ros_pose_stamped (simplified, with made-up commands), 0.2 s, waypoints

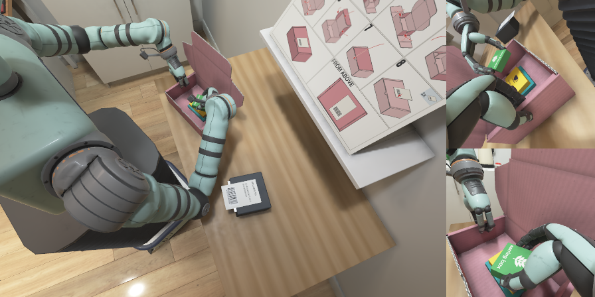R 420 -33 837, -27 52 -81, 91 40 -5, 49, tips 12 7 104, 18 69 105, 3 69 105. L 430 109 799, 0 0 -100, 1 100 0, 4, tips 13 -31 104, 18 -47 105, 2 -48 104. Base. Camera 147 -422 1506, 27 27 -92, 72 -70 1
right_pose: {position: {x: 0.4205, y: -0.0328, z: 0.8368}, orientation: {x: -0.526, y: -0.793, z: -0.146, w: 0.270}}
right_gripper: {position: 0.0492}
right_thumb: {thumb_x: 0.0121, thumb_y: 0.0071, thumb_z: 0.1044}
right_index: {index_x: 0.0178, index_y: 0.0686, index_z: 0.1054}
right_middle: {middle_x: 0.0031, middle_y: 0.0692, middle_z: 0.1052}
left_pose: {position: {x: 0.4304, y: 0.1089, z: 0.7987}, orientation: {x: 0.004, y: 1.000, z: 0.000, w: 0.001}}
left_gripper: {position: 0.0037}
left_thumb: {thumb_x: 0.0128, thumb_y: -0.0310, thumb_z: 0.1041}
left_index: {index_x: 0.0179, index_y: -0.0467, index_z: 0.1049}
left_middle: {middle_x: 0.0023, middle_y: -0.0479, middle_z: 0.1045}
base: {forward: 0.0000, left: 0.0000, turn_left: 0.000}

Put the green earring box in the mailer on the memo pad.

right_pose: {position: {x: 0.4254, y: -0.0118, z: 0.8104}, orientation: {x: -0.497, y: -0.812, z: -0.158, w: 0.263}}
right_gripper: {position: 0.0346}
right_thumb: {thumb_x: 0.0137, thumb_y: 0.0248, thumb_z: 0.1025}
right_index: {index_x: 0.0175, index_y: 0.0571, index_z: 0.1043}
right_middle: {middle_x: 0.0032, middle_y: 0.0627, middle_z: 0.1042}
left_pose: {position: {x: 0.4305, y: 0.1089, z: 0.7990}, orientation: {x: 0.003, y: 1.000, z: 0.000, w: 0.001}}
left_gripper: {position: 0.0000}
left_thumb: {thumb_x: 0.0179, thumb_y: -0.0592, thumb_z: 0.0900}
left_index: {index_x: 0.0162, index_y: -0.0269, index_z: 0.0949}
left_middle: {middle_x: 0.0038, middle_y: -0.0372, middle_z: 0.0991}
